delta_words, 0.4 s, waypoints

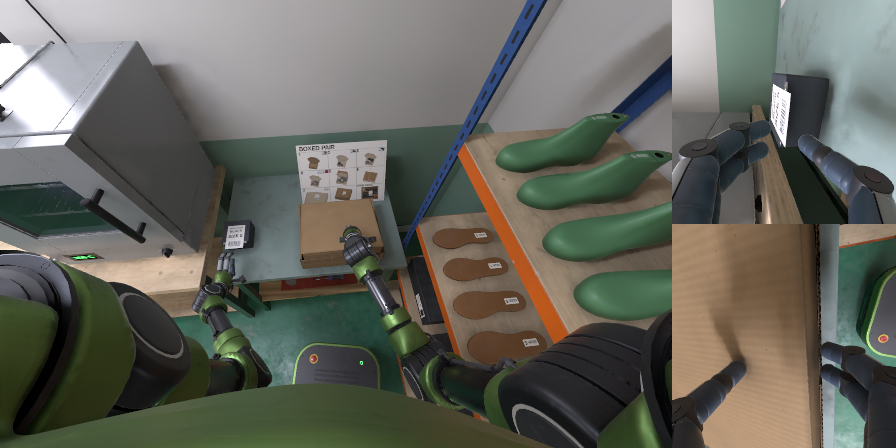R 55 876 433, -3 96 26, 9 26 -96, 70, tips 0 -45 145, 12 42 147, -12 42 147. L -432 922 396, -8 26 96, 2 97 -26, 26, tips 0 22 145, 12 -21 147, -12 -22 147. Base. Camera 1817, 0 85 52, 100 0 0

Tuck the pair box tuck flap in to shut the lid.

R down 12 near 6 tipnear 12 tipright 1 close 2t500503500i500500500m500501500 L right 0 open 1t500500500i500500500m500500500 B500500500
